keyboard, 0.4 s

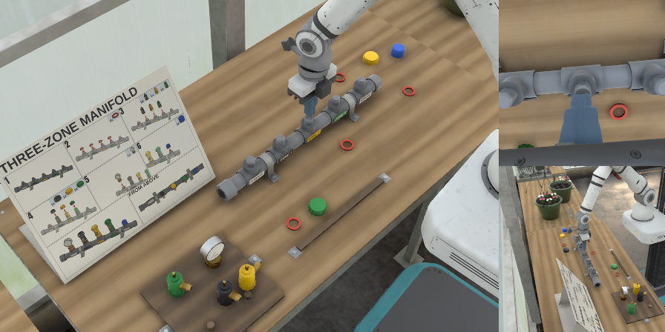R 140 1114 1036, 1 100 0, 74 -1 68, 0. Base. Camera 1228, 0 79 61, 100 0 0

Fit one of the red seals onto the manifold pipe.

> d55 f13 s10 z46
